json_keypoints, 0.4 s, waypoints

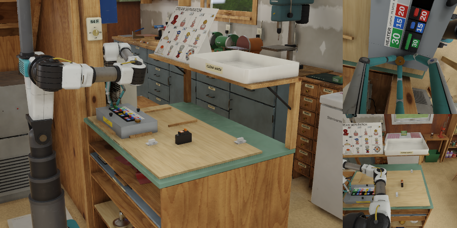R 439 212 958, 0 0 -100, -96 29 0, 22, tips 0 -18 199, 15 10 199, -15 8 199. Base. Camera -300 -1802 1558, 46 84 -30, 88 -48 -1
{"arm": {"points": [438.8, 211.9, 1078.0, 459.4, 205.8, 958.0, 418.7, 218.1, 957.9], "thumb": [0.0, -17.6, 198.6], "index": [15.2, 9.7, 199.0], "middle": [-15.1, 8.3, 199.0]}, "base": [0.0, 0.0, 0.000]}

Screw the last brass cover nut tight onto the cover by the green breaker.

{"arm": {"points": [438.9, 211.1, 1078.5, 440.7, 197.1, 958.5, 437.3, 224.8, 958.5], "thumb": [0.0, -10.6, 196.6], "index": [5.2, 5.8, 196.0], "middle": [-5.1, 1.4, 195.0]}, "base": [-0.1, 0.1, 0.000]}
